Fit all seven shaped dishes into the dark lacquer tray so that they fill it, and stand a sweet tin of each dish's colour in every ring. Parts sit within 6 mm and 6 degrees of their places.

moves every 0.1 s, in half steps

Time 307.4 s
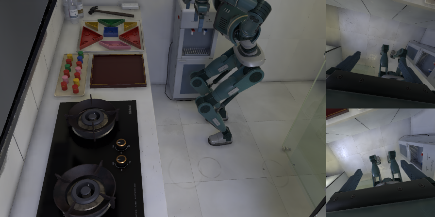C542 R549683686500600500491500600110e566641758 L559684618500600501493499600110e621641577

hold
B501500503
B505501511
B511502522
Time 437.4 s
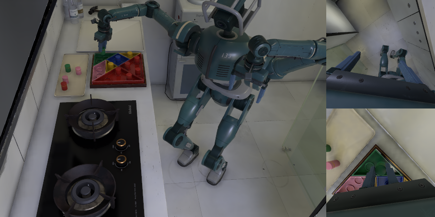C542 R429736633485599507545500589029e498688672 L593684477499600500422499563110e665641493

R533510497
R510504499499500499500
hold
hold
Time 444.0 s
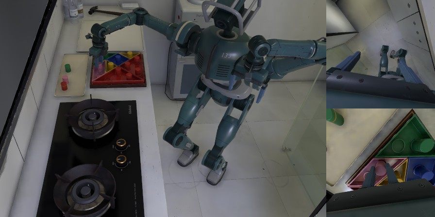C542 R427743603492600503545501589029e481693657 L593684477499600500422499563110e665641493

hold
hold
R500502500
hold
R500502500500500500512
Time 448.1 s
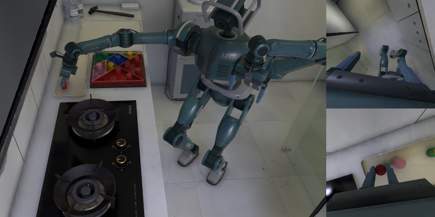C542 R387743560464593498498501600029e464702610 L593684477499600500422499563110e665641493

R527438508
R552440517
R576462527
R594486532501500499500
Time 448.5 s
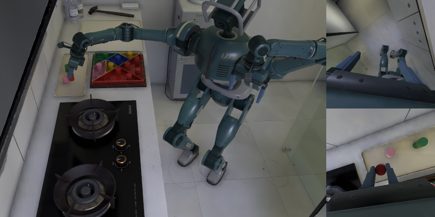C542 R400733565463593498498501600029e465700620 L593684477499600500422499563110e665641493

R602500535
R602502532
R602502532
R602502532
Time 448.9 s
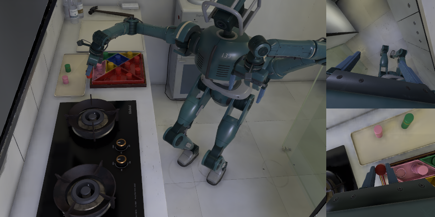C542 R421733572463593499498500600029e470699638 L593684477499600500422499563110e665641493

R601504534
R595508531
R576516525
R552522517
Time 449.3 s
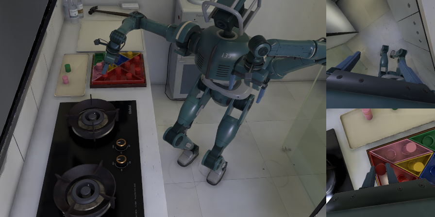C542 R439735578463593499498500600029e476696650 L593684477499600500422499563110e665641493

R527516508
hold
hold
hold
R497514500
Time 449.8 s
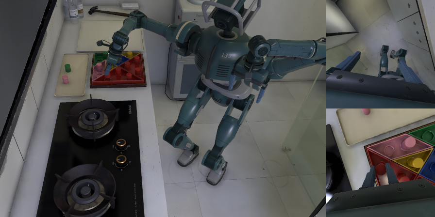C542 R441736578464593499498500600029e477695652 L593684477499600500422499563110e665641493

R497526500
R497528500
R500522500
R500520500
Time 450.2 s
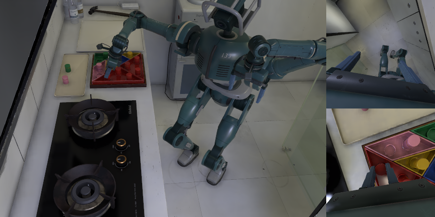C542 R441742578464593499498500600029e478696652 L593684477499600500422499563110e665641493

R500516500
hold
hold
hold
R500504500500500500512
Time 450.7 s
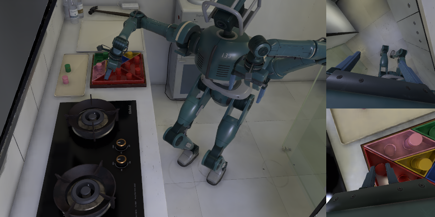C542 R441743578464593499498500600029e478696652 L593684477499600500422499563110e665641493

hold
hold
hold
R500488500
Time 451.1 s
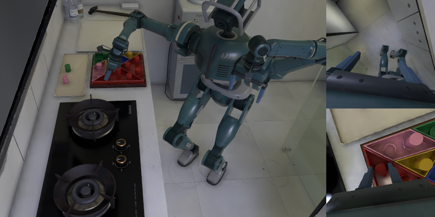C542 R441744578463593499498501600041e478696652 L593684477499600500422499563110e665641493

R496466498
R473456498
R441464496500502500500
R417478494
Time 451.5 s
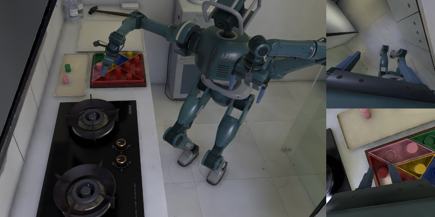C542 R435736578464593499498501600041e476696650 L593684477499600500422499563110e665641493

R405490493500504500500
R403494493500506500500
R401498492
R400500493500504503500
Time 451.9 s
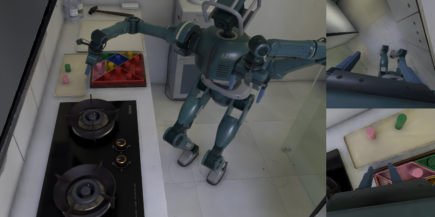C542 R414735576465594500501501600041e471699640 L593684477499600500422499563110e665641493

R401500492500506503500e477504441
R403502493
R405504493501504501500
R421512495
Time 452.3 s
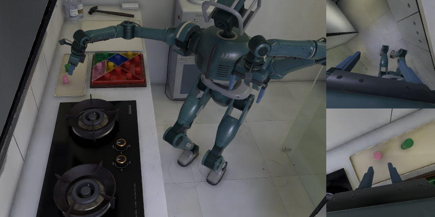C542 R394736575465594501505501600041e466700625 L593684477499600500422499563110e665641493

R445518494500502503500
R468518498
hold
hold
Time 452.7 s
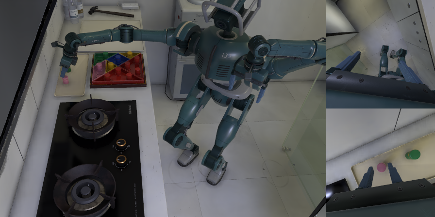C542 R386739574464593501506501600041e465700618 L593684477499600500422499563110e665641493

hold
R499514501
R499530501
R500538500
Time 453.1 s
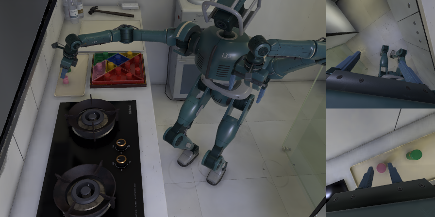C542 R386741574464593501506501600041e465701618 L593684477499600500422499563110e665641493

R500536500
R500520500
hold
R500500500
R500500500500500500485
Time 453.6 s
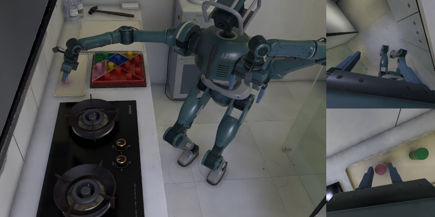C542 R386746574464593501506501600041e465703619 L593684477499600500422499563110e665641493

hold
hold
hold
R500496500
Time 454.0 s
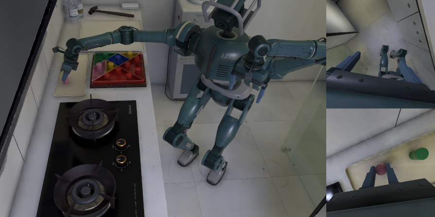C542 R386746574464593502506501600029e465703619 L593684477499600500422499563110e665641493

R500478500
R506456500
R528446506
R555450517
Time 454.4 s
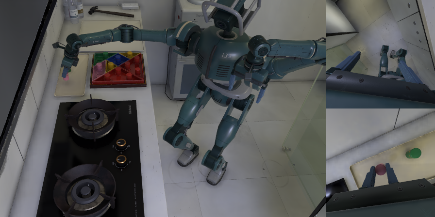C542 R387740574464593501506501600029e465701621 L593684477499600500422499563110e665641493

R577468526
R593488531
R600498532
R598502531
